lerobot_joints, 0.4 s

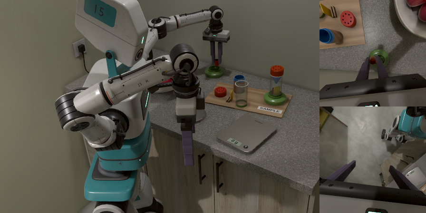R joints 5 138 18 89 141 -107 13, 324 -392 383, 0 0 -100, 0 100 0, 128. L joints 119 75 -120 57 97 -93 49, 419 649 100, 0 -1 -100, -93 37 0, 23. Torso joints 387. Base. Camera 386 -1257 1076, -13 83 -54, 99 9 -10
{"right_j1.pos": 5.4, "right_j2.pos": 138.0, "right_j3.pos": 17.6, "right_j4.pos": 89.3, "right_j5.pos": 140.6, "right_j6.pos": -107.5, "right_j7.pos": 13.2, "right_grip.pos": 100, "left_j1.pos": 119.3, "left_j2.pos": 74.5, "left_j3.pos": -119.8, "left_j4.pos": 57.4, "left_j5.pos": 97.5, "left_j6.pos": -92.9, "left_j7.pos": 49.3, "left_grip.pos": 18, "t1.pos": 386.8, "forward.pos": 0.0, "left.pos": 0.0, "turn_left.pos": 0.0}

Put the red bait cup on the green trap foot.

{"right_j1.pos": 5.4, "right_j2.pos": 138.0, "right_j3.pos": 17.6, "right_j4.pos": 89.3, "right_j5.pos": 140.6, "right_j6.pos": -107.5, "right_j7.pos": 13.2, "right_grip.pos": 100, "left_j1.pos": 115.8, "left_j2.pos": 75.6, "left_j3.pos": -119.2, "left_j4.pos": 51.2, "left_j5.pos": 97.2, "left_j6.pos": -91.0, "left_j7.pos": 34.4, "left_grip.pos": 17, "t1.pos": 386.8, "forward.pos": 0.0, "left.pos": 0.0, "turn_left.pos": 0.0}
